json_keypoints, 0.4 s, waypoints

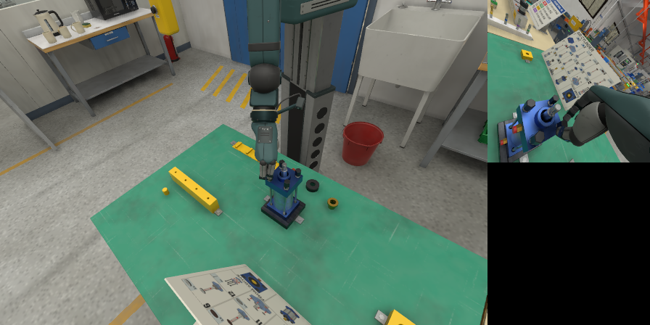R 388 475 184, 0 0 -100, 59 81 0, 7, tips 16 31 124, 16 60 125, 7 45 75. Base. Camera 581 817 645, -24 -65 -72, -89 45 -11
{"arm": {"points": [387.5, 474.6, 303.6, 380.0, 463.8, 183.6, 395.7, 485.3, 183.6], "thumb": [15.9, 30.6, 124.4], "index": [15.8, 59.5, 125.4], "middle": [6.8, 45.0, 75.4]}, "base": [0.0, 0.0, 0.000]}

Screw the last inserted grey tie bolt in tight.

{"arm": {"points": [387.6, 474.4, 303.8, 380.6, 464.3, 183.7, 395.3, 484.5, 183.8], "thumb": [2.1, 32.8, 124.4], "index": [29.1, 57.2, 125.4], "middle": [6.8, 45.0, 74.6]}}
